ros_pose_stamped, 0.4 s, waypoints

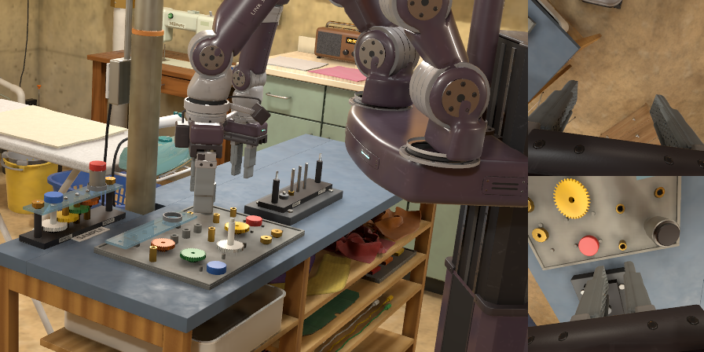R 300 -451 124, -1 0 -100, 79 -62 -1, 23. L 444 192 275, 0 0 -100, 0 100 0, 94. Base. Camera 551 1513 712, -15 -95 -29, -99 13 8
right_pose: {position: {x: 0.2995, y: -0.4507, z: 0.1238}, orientation: {x: -0.899, y: -0.437, z: 0.005, w: 0.004}}
right_gripper: {position: 0.0234}
left_pose: {position: {x: 0.4445, y: 0.1924, z: 0.2754}, orientation: {x: 0.000, y: -1.000, z: -0.001, w: 0.001}}
left_gripper: {position: 0.0940}
base: {forward: 0.0000, left: 0.0000, turn_left: 0.000}

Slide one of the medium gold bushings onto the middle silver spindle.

right_pose: {position: {x: 0.3562, y: -0.4077, z: 0.0911}, orientation: {x: -0.899, y: -0.437, z: 0.002, w: 0.003}}
left_pose: {position: {x: 0.4448, y: 0.1928, z: 0.2751}, orientation: {x: 0.000, y: -1.000, z: 0.000, w: 0.001}}
base: {forward: -0.0001, left: 0.0000, turn_left: 0.000}
